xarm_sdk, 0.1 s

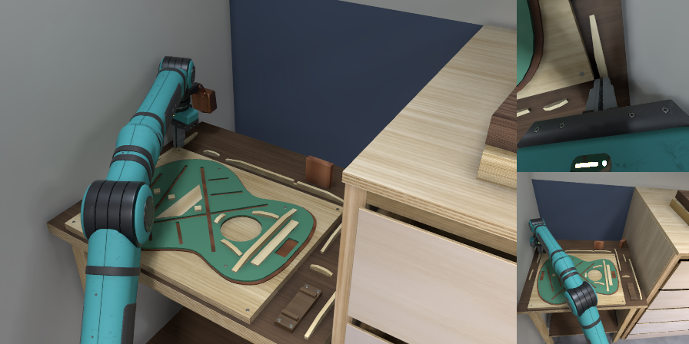R 1005 163 -4, 4 9 -99, 34 93 10, 4. Camera -284 -397 822, 80 20 -56, 23 -97 -2
arm.set_servo_cartesian([1004.5, 163.1, -4.5, 174.3, 0.2, 159.7])
arm.set_gripper_position(29)

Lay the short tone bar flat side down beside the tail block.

arm.set_servo_cartesian([1016.7, 158.4, 20.5, 175.8, 0.3, 160.0])
arm.set_gripper_position(53)
